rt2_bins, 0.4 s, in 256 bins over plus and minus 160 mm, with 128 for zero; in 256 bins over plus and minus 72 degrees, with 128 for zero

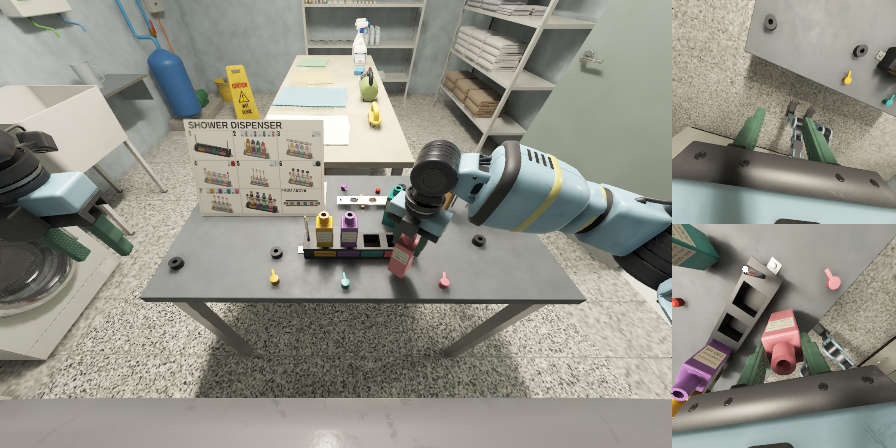R 495 -166 915, 0 -1 -100, -65 -76 1, 44. L 381 357 1055, 1 -1 -100, 15 -99 1, 52. Base. Head 0 48. Camera 182 0 1334, 67 0 -74, 0 -100 0

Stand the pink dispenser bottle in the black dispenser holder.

0 156 129 198 128 129 161 165 128 128 128 128 128 128 134 128 128 128 128 128
